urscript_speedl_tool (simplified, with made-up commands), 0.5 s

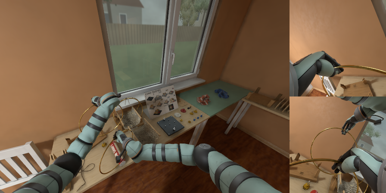R -183 547 386, -59 74 33, -35 -60 72, 0, tips 11 50 98, 17 35 102, 4 33 102. L -292 392 516, -27 86 42, 87 41 -29, 0, tips 9 -43 102, 17 -40 104, 3 -44 106. Base. Head 0 32. Camera 1580, 0 54 84, 100 0 0

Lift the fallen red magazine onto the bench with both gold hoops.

right: speedl(in_tool([0.007, -0.005, -0.025, 0.01, 0.01, 0.01]), a=5)
right: rq_move(255)
right: set_thumb([0.000, 0.000, 0.000])
right: set_index([0.000, 0.000, 0.000])
right: set_middle([0.000, 0.000, 0.000])
left: speedl(in_tool([0.000, 0.000, 0.000, 0.00, 0.00, 0.00]), a=5)
left: rq_move(255)
left: set_thumb([0.000, 0.000, 0.000])
left: set_index([0.000, 0.000, 0.000])
left: set_middle([0.000, 0.000, 0.000])
set_base([0.000, 0.000, 0.000])
set_head([0.00, 0.00])
